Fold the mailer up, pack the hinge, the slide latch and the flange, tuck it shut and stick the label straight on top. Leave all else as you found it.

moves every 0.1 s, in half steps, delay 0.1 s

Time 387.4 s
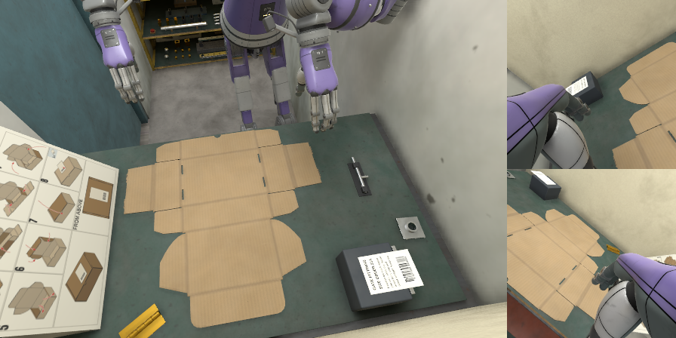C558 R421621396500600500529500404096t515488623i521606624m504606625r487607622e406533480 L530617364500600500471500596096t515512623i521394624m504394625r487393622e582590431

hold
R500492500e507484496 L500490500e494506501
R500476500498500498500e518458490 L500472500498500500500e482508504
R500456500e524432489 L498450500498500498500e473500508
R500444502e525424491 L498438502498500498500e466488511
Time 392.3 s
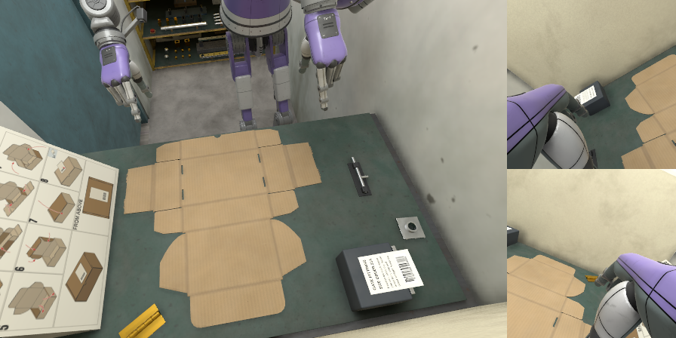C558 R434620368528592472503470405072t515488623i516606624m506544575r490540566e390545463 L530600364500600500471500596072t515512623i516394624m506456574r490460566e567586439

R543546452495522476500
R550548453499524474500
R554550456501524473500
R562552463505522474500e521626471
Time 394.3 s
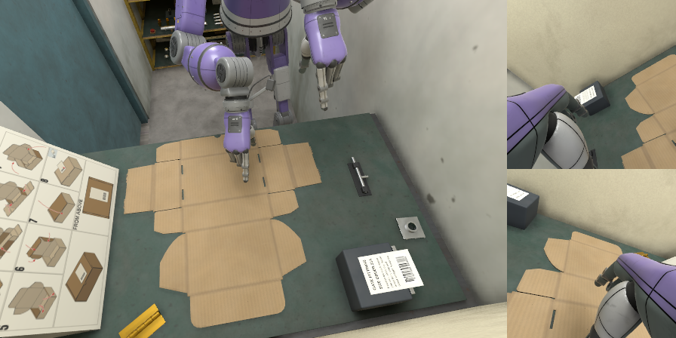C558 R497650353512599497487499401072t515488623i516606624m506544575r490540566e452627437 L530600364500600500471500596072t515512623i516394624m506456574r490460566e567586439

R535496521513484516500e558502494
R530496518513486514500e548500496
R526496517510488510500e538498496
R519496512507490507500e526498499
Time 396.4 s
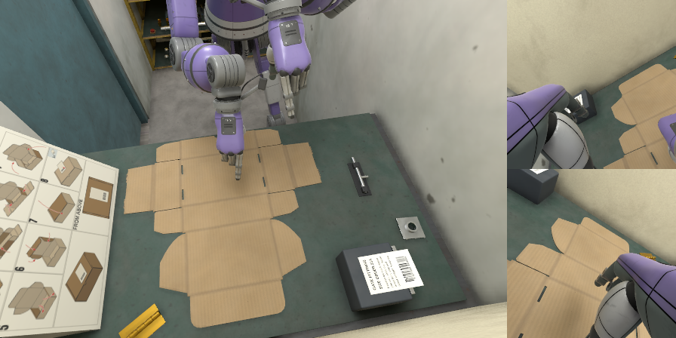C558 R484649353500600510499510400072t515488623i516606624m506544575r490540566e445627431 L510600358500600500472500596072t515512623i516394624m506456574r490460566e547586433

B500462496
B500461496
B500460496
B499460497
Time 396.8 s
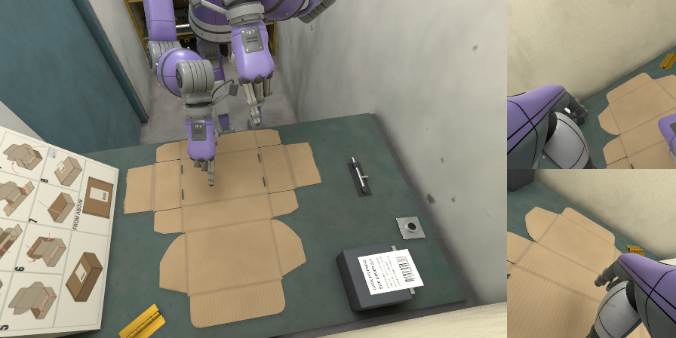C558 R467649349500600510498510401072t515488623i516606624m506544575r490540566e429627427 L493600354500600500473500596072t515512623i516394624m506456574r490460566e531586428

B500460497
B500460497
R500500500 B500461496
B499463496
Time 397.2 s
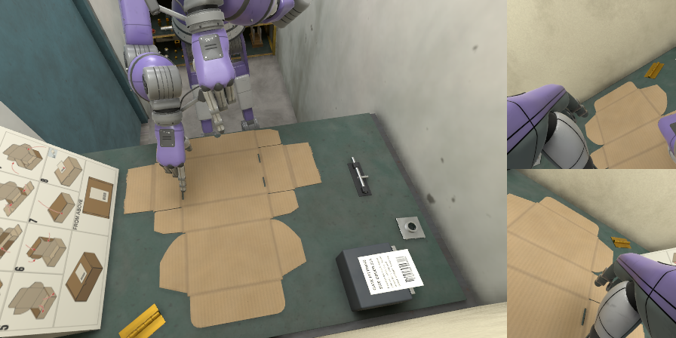C558 R449649345500600510497510401072t515488623i516606624m506544575r490540566e412627423 L475600349500600500474500597072t515512623i516394624m506456574r490460566e514586423

B499465497
B500468497
B500471497
B500475498
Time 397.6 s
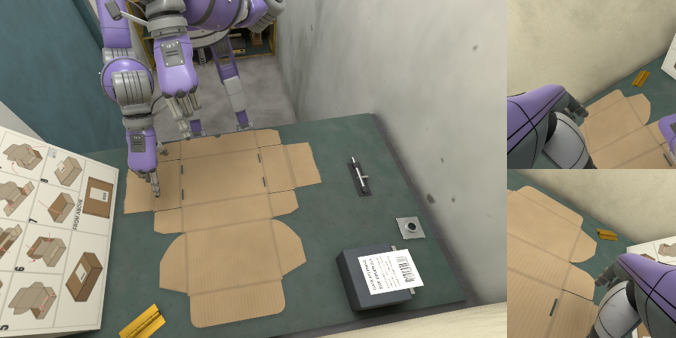C558 R435649342501600510496510401072t515488623i516606624m506544575r490540566e399627420 L461600346500600500475500597072t515512623i516394624m506456574r490460566e501586419

B500477498
B500482499
B500486499
B500490499
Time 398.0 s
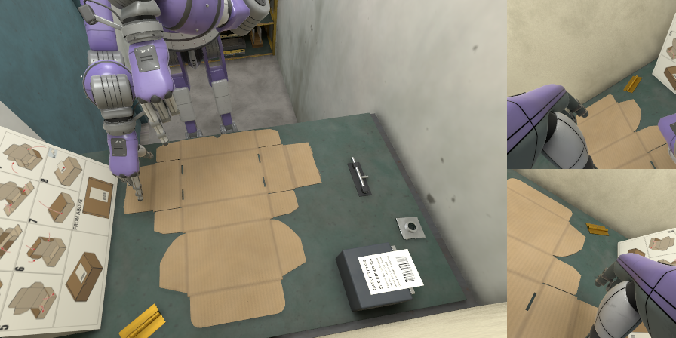C558 R427649340501600510496510401072t515488623i516606624m506544575r490540566e391627419 L453600344500600500476500597072t515512623i516394624m506456574r490460566e493586417

B500494499
hold
hold
hold
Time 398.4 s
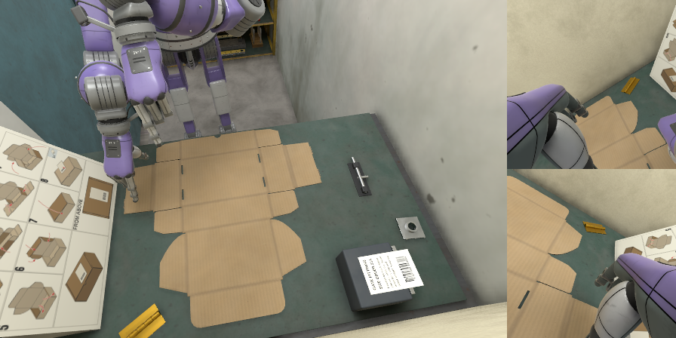C558 R425649339501600510495510401072t515488623i516606624m506544575r490540566e389627418 L451600344500600500476500597072t515512623i516394624m506456574r490460566e491586417

L506504499
L524520495502502502500
L562550492507504507500e534538518
L608586490510506510500e558564533
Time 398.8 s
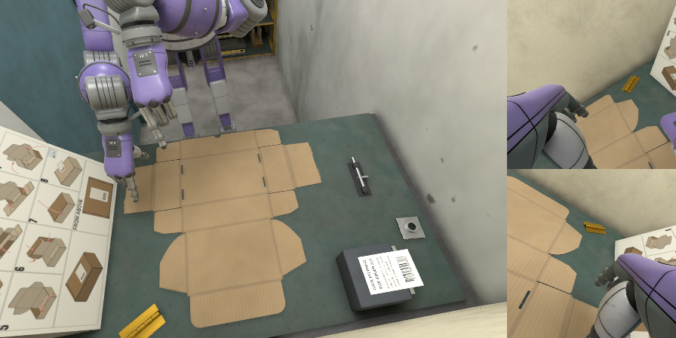C558 R425649339501600510495510401072t515488623i516606624m506544575r490540566e389627418 L456604343498600502477498597072t515512623i516394624m506456574r490460566e495590418

L653618497510508510500e576584552
L682638512510508508500e588590572
L701644533507506505500e591588587
L694630550502504498500e582574593
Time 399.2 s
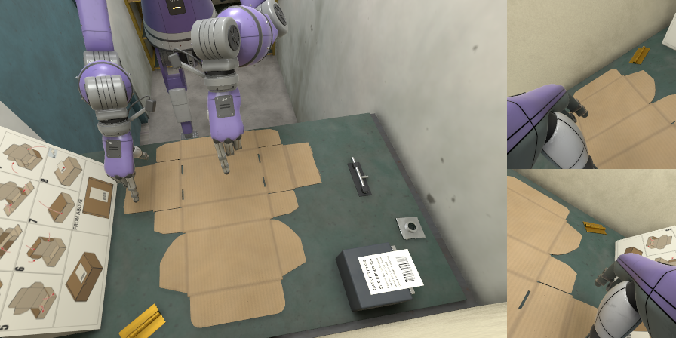C558 R425649339501600510495510401072t515488623i516606624m506544575r490540566e389627418 L491630345493599510483489598072t515512623i515394624m506456574r490460566e511607431

L679612559500502492500e570560594
L642580555500502492500e552538575
L588548539501502494500e532522549
L539520519
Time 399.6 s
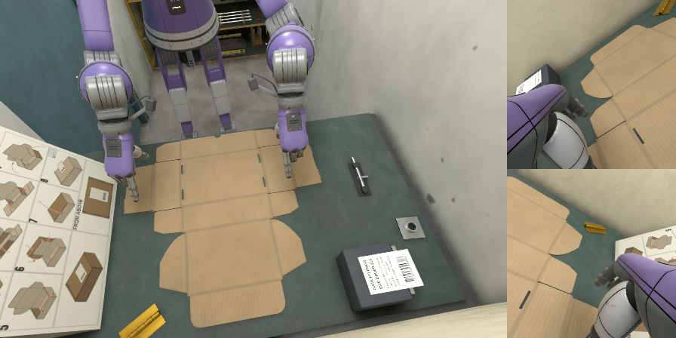C558 R425649339501600510495510401072t515488623i516606624m506544575r490540566e389627418 L521648355497599510484490598072t515512623i515394624m506456574r490460566e523616446

L509506504500500498500
hold
hold
R500512492t500502500i500499500e491494494 L505512493t500498500i500501500
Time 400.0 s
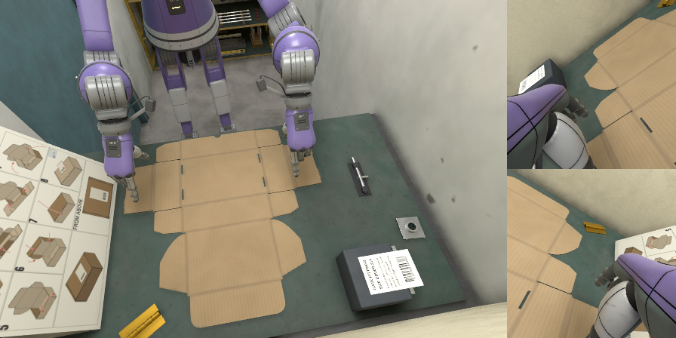C558 R425649339501600510495510401072t515488623i516606624m506544575r490540566e389627418 L523649356498600510484490598072t515512623i515394624m506456574r490460566e524616447

R499524484t500507502i500493502e483490489 L509524486t500493502i500507502
R498532480t500512501i500489501e488490490 L512530481t500488501i500511501
R500530480t500514500i500485498e499496494 L513530483t500486500i500515498
R502530479t500511497i500488495 L515530483t500489497i500512495
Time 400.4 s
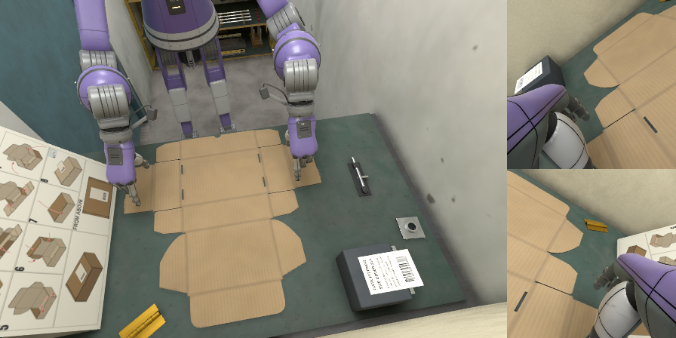C558 R425654336500600510495510401054t515500625i516593625m506544575r490540566e387625417 L525654352498599510484490598053t515500625i516407625m506456574r490460566e522615445

R500532482t500509492i500489487 L515532485t500491492i500512487
R500530480500500500500t500511485i500488485 L513528483t500489485i500512485
R498530482t500510486i500493490e496490491 L513530483t500490486i500507490
R498532482t500505491i500497494e489486486 L513532485t500495491i500503494
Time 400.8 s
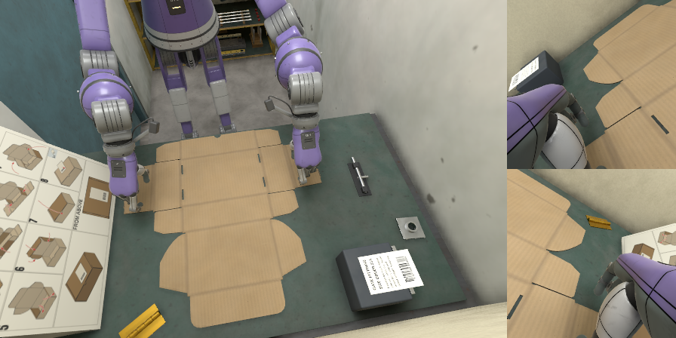C558 R425661332500599510495510401032t516514611i516577609m506544575r490540566e388624415 L528660349498599510484490598031t516486611i516423609m506456574r490460566e520614442

R499532484t500500498i500502500 L514532487502498498500t500499498i500498500
R500530488t500504500i500496500m500500498r500500499 L508530488t500496500i500504500m500500499r500499499
R500526492t500501498i500499499m500500499r500501500 L506526491500500500500t500499498i500501499m499500500r500499500
R501522494t500504499i500496498r500500499 L505524495t500497499i500503498
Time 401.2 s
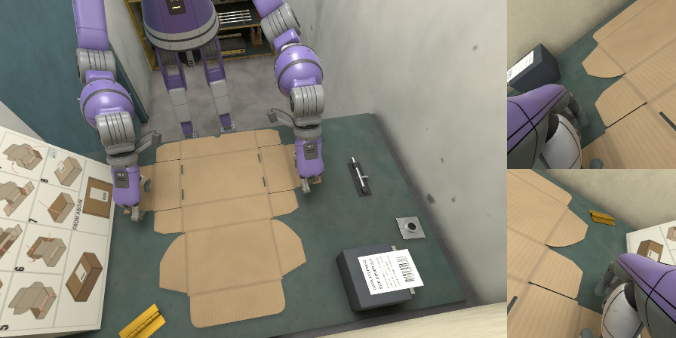C558 R425667329500599510495510401028t516517608i516576609m506544574r490540566e388623414 L530667347499599511483489598027t516483608i516425609m506456574r490459565e518612439

R501518496t501511496i502490496m500500497r500500497 L504518497t500500498i500499499m500500501r500500501
R500514498t500500499i500501500m500500501r500499500 L502516498
R500512500r500500501 L502512500
R500512500 L500510500
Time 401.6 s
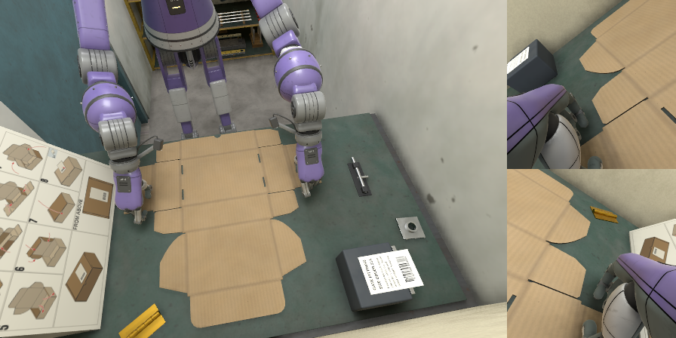C558 R425670328500599510495510401024t516520606i517574607m506544574r490540565e389623414 L530670346498599511484489598027t516483606i516424608m506457574r490459566e517612438

R500510500 L500510500
R500508500 L500510500
R500508500 L500510500
R500510500 L500510500
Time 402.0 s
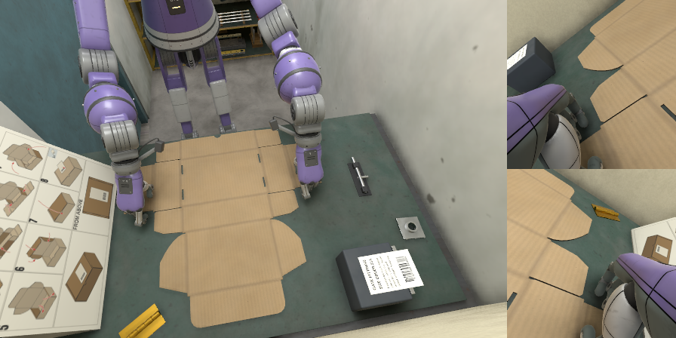C558 R425672328500599510495510401028t516517606i516576608m506544575r490540566e389623414 L530672346498599511484489598027t516483606i516424608m506456575r490459566e516612438

R500510500 L500510500
hold
hold
hold
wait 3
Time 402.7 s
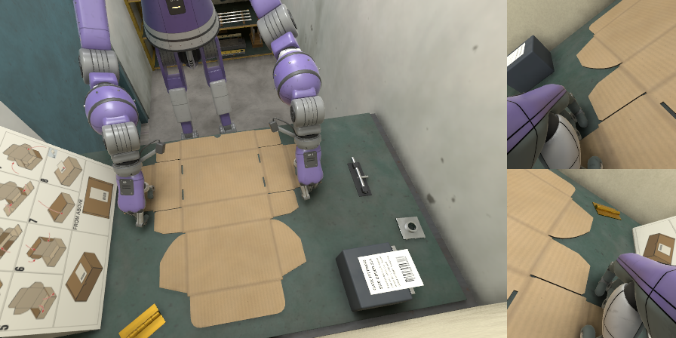C558 R425673328501600510495510401028t516517606i516576607m506544575r490540566e389623414 L530673346499599510483490598027t516483606i516424607m506456575r490459566e516612437

hold
R500502500 L498504500i500499500
R500504500
R500506500 L498506500
Li500499501
R500506500
hold
Ri499501502
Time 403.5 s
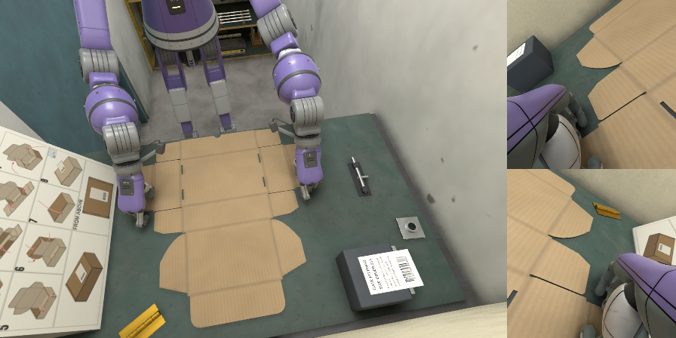C558 R425673328501600509495509401028t516517606i516576607m506544575r490540566e389623414 L530673346499600510483490598027t516483606i516424607m506456575r490459566e516612437

Li499499502
hold
R499506515 L496506511
R495506538 L493506534
R493506557 L491506555i500499502
R493506565504500501500 L491506565
R495506564 L491508565
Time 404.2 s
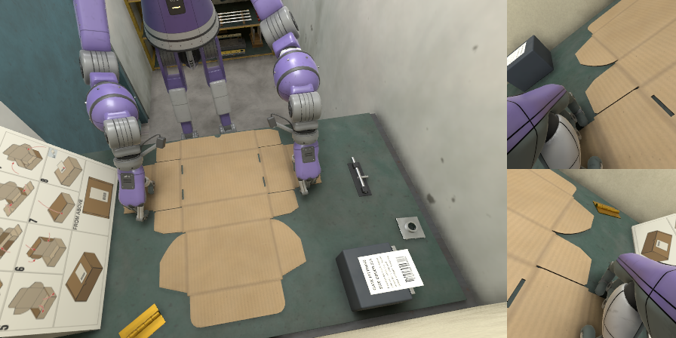C558 R424673336501600509495509401029t516517606i516578608m506544575r490540566e385629421 L529673353499600509484491598028t516483606i516422608m506456575r490459566e520619448

R494506562i500499501 L490508563i500502501
R495506564 L490508563
R493506565 L490508563
R493506565i500498501 L491506565i500503500
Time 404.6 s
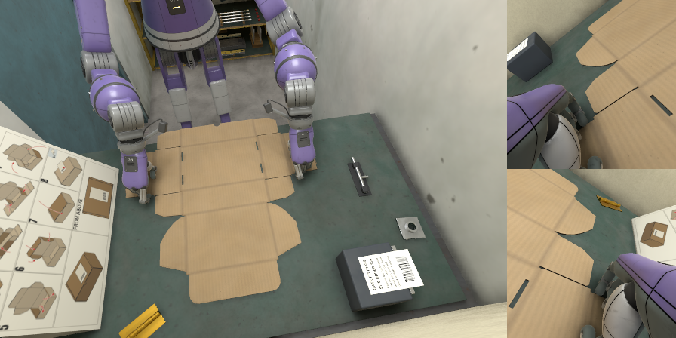C558 R423673348500600509495509401029t516517606i516578608m506544575r490540566e380634430 L527673365499600509484491598028t516483606i516422608m506456575r490459566e524625460

R495506564 L491506565
R496506552 L492506551
R498506529
hold
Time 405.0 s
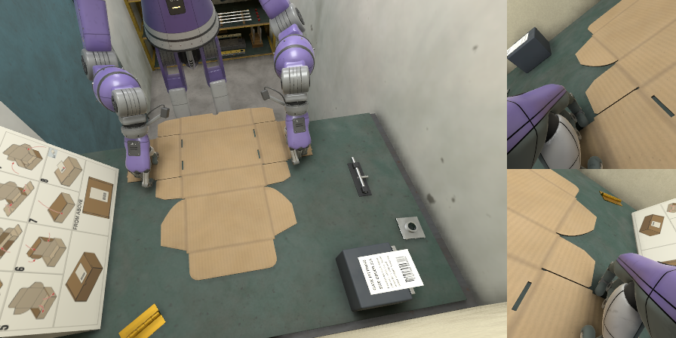C558 R422673359500600510495510401028t516517606i516577608m506544575r490540566e377637436 L525673375499600509484491598027t516483606i516424608m506456575r490459566e526628469

Ri500498500
L500504502
R499504494 L495482507502504500500
R496500480 L486444511500508500500
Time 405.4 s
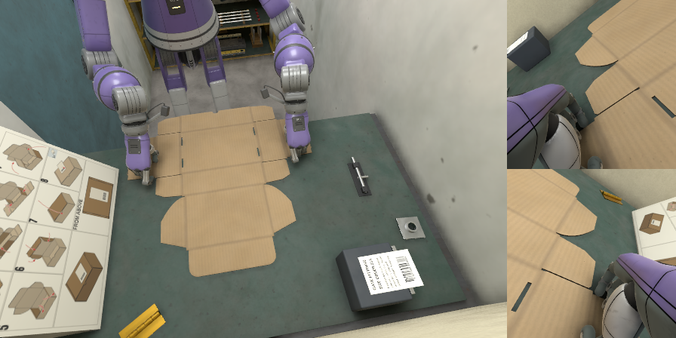C558 R422673359500599510495510401028t516517606i516576607m506544575r490540566e377637436 L525673376498599510484490598027t516483606i516424608m506456575r490459566e527627469

R497498466506504499500 L465430519494514501500
R500494459514510497500i499502501 L440456535489526504500i500499499
R504494460520516498500 L422490549487534505500
R507494466522520498500i500502500 L415502552487538505500
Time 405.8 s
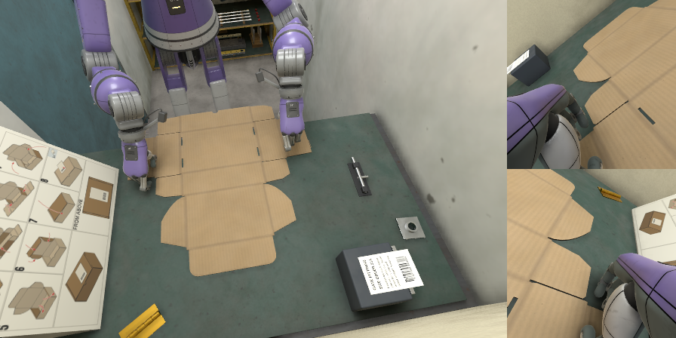C558 R422673352502599517491517402027t516517606i516575608m506544575r490540566e382633428 L517663381498600505497495600027t516483606i516424608m506456575r490459566e529628477

R508494470524524497500e538468447 L415504552487538505500
R508496470526524497500e529460443 L415506552487536505500
R505496476520518496500e519464453 L415506554485536505500
R503498487e507480476 L415506554485538505500
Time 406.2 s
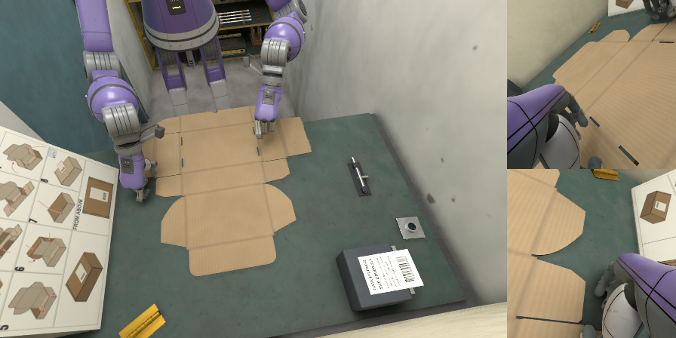C558 R424671347508594533476534409028t516517606i516576607m506544575r490540566e388626417 L499664392496600495523505597027t516483606i516423607m506456575r490459566e530629488

L416504556484538503500
L417506556486536503500
L423516552487534505500
L433538544489530504500
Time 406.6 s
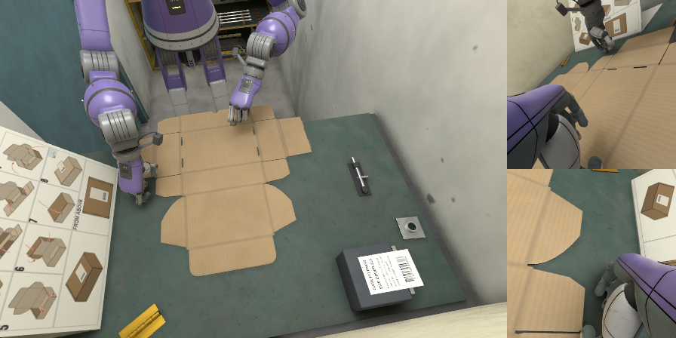C558 R424671346510593534475536410028t516517606i516576608m506544575r490540566e388625417 L482664403492599486547516587027t516483606i516423607m506456575r490459566e530629497

L451544532493522504500
L477534517
L495520503
L500518500
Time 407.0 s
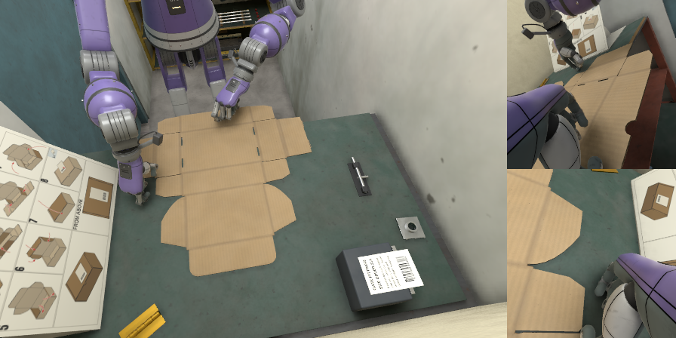C558 R424671346510594534475535410028t516517606i516576608m506544575r490540566e388625417 L474671408488598483557521579027t516483606i516423607m506456575r490459566e529629501

L500516500
L500516500
R506500501 L500514500t501500500
R517500505e498494492
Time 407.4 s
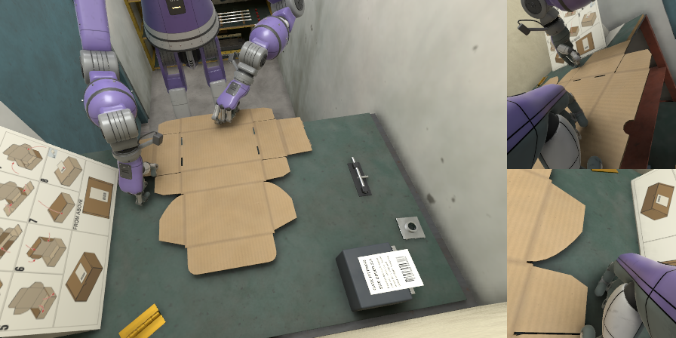C558 R424671346510594534475535410028t516517606i516576608m506544575r490540566e388625417 L474675408488598483557521579027t515482606i516423607m506456575r490459566e528630501

R528500507e500492492
R528500509e509494494
R524500507e514498497 L500492500t501501500
R513500503 L500478500
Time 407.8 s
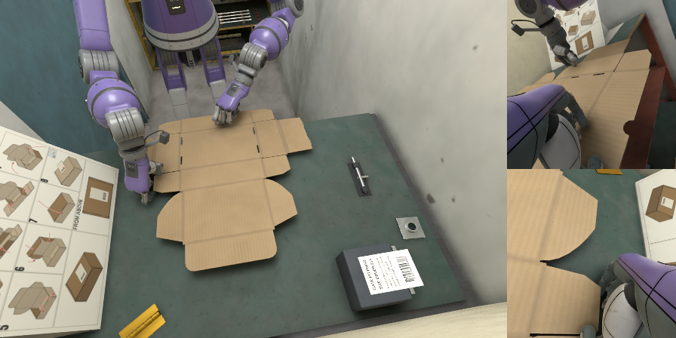C558 R429671347510593534475535410028t516517606i516576608m506544575r490540566e389624416 L474675408488598483557521579027t516482606i516423607m506456575r490459566e528630501

L505460485
L512450457504500497500
L522454430511500494500t499500500
L532476416518500488500
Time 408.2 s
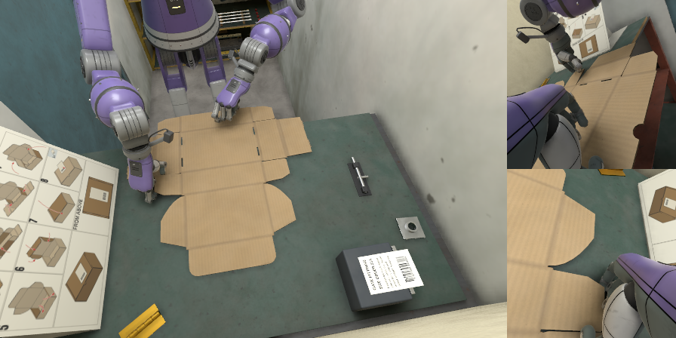C558 R430671347510594534475535410028t516517606i516577608m506544575r490540566e389624416 L476667403489598485558519579028t517483606i516423607m506456575r490459566e530629491

L537496413522500485500
L537508413523500483500
L532520428520500486500
L518540460511500492500
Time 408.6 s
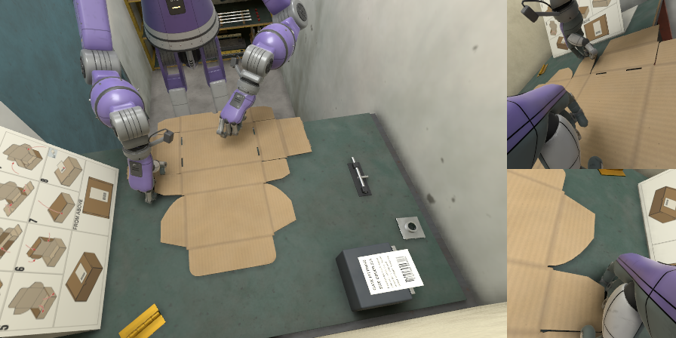C558 R430671347510594534475535410028t516517606i516576608m506544575r490540566e389624416 L483666386500600500559500581028t516483606i516423607m506456575r490459566e527627470

L507548486503500495500
L504542497
L500526500500500500500
Ri499500499 L500518502
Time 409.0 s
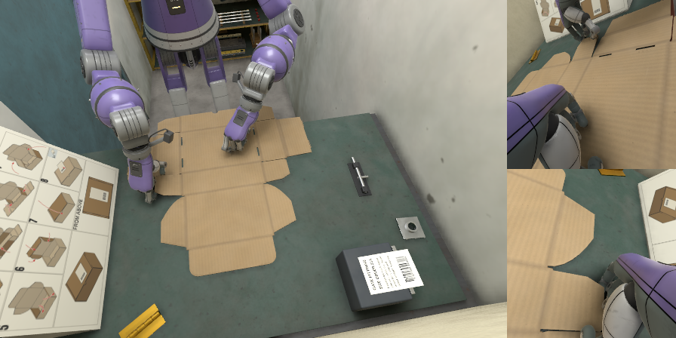C558 R430671347510594534475535410028t516517606i516577608m506544575r490540566e389624416 L485673382502600502559497581027t516483606i517425606m506456575r490459566e525628468

Li499499502
Li499498503
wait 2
Li499497503
R501500496 Li499497504
hold
